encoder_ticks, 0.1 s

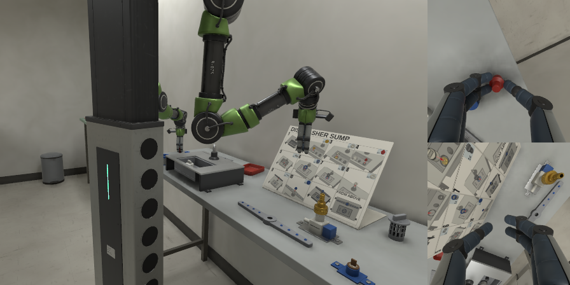R joints 52 -11 133 38 -102 127, 319 -421 222, 0 0 -100, -96 -26 0, 20, tips 0 -19 146, 12 18 147, -12 18 147. L joints 24 24 56 -15 -42 -156, 612 476 25, 0 0 -100, 77 64 0, 18, tips 0 17 146, 12 -19 147, -12 -19 147. Torso joints 777. Base. Camera -609 -738 413, 78 60 -19, 62 -79 4
2644,1925,3564,2475,892,3493,20,0,-19,146,12,18,147,-12,18,147,2319,2324,2687,1874,1566,272,18,0,17,146,12,-19,147,-12,-19,147,777,0,0,2048

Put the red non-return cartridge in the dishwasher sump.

2644,1924,3564,2475,892,3493,20,0,-19,146,12,18,147,-12,18,147,2318,2314,2734,1884,1530,259,3,0,9,143,12,-12,145,-12,-13,145,777,0,0,2048
